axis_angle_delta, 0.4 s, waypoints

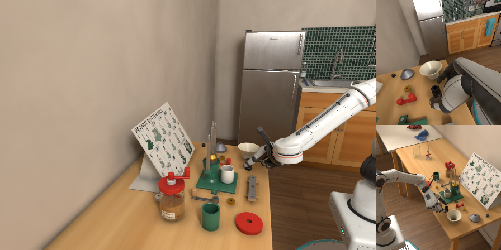R 548 -44 45, 64 -30 -71, -42 -91 0, 32, tips 21 29 177, 21 104 178, 9 61 105, -14 57 94, -30 55 85. Base. Camera 545 945 568, 28 -90 -34, -96 -29 -1

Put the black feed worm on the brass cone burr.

position: 0.3 -0.1 -0.4; rotation: 0.38 0.01 0.92 0.1; gripper: 3.2; thumb: 0.0 0.0 0.0; index: 0.0 0.0 0.0; middle: 0.0 0.0 0.0; ring: 0.0 0.0 0.0; little: 0.0 0.0 0.0
base: 0.0 0.0 0.0
